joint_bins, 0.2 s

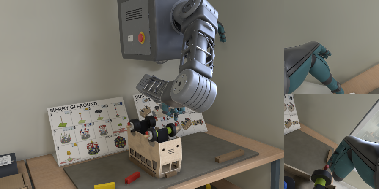R joints -38 39 -80 133 -80 -79 89, 58 -49 238, 21 9 -97, 98 -2 21, 0, tips 21 44 80, 17 48 125, 6 44 75, -10 41 66. L joints 49 34 -27 125 40 -115 44, 495 190 552, 0 0 -100, -100 0 0, 96, tips 15 12 123, 21 -106 124, 4 -106 125, -13 -107 122. Torso joints 581. Base. Camera -603 -1075 589, 43 88 -19, 89 -45 -6

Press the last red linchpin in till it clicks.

128 129 128 128 128 128 129 0 128 128 128 128 128 128 128 128 128 128 128 128 128 128 128 128 128 128 128 255 128 128 128 128 128 128 128 128 128 128 128 128 128 128 128 128
